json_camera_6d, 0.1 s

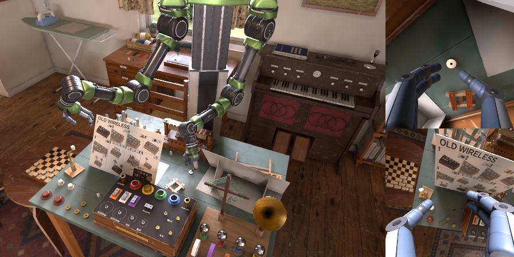R -525 -31 1223, 12 58 81, 99 -5 -12, 65, tips 0 -42 145, 12 40 146, -12 41 147. L -12 210 1425, -10 74 67, 50 61 -61, 33, tips 0 26 145, 12 -24 146, -12 -25 146. Base. Camera 1133, 3 -77 -64
{"right": {"position": [-0.525, -0.031, 1.223], "rotation": [0.031, -0.815, 0.578, 0.992, -0.045, -0.116], "gripper": 0.065, "thumb": [0.000, -0.042, 0.145], "index": [0.012, 0.040, 0.146], "middle": [-0.012, 0.041, 0.147]}, "left": {"position": [-0.012, 0.210, 1.425], "rotation": [0.858, -0.278, 0.432, 0.505, 0.614, -0.607], "gripper": 0.033, "thumb": [0.000, 0.026, 0.145], "index": [0.012, -0.024, 0.146], "middle": [-0.012, -0.025, 0.146]}, "base": [0.000, 0.000, 0.000]}

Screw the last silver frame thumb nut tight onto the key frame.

{"right": {"position": [-0.525, -0.031, 1.223], "rotation": [0.031, -0.815, 0.579, 0.992, -0.045, -0.117], "gripper": 0.066, "thumb": [0.000, -0.042, 0.145], "index": [0.012, 0.041, 0.146], "middle": [-0.012, 0.041, 0.147]}, "left": {"position": [-0.012, 0.221, 1.433], "rotation": [0.878, -0.282, 0.388, 0.476, 0.609, -0.635], "gripper": 0.033, "thumb": [0.000, 0.026, 0.145], "index": [0.012, -0.024, 0.146], "middle": [-0.012, -0.025, 0.146]}, "base": [0.000, 0.000, 0.000]}
